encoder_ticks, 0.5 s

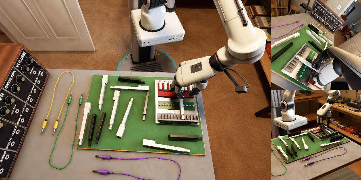R joints -10 27 87 -56 98 94, 629 4 934, 3 12 -99, -27 -95 -13, 17, tips 21 46 176, 33 84 177, 9 86 178, -14 57 94, -30 55 84. Torso joints 455. Camera 894 -259 1545, -47 7 -88, 20 98 -3
1931,2355,3040,1407,3158,3118,17,21,46,176,33,84,177,9,86,178,-14,57,94,-30,55,84,455

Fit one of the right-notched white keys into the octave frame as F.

2010,2181,3269,1398,2865,2945,20,21,47,176,34,87,179,9,87,178,-14,57,93,-30,56,84,455
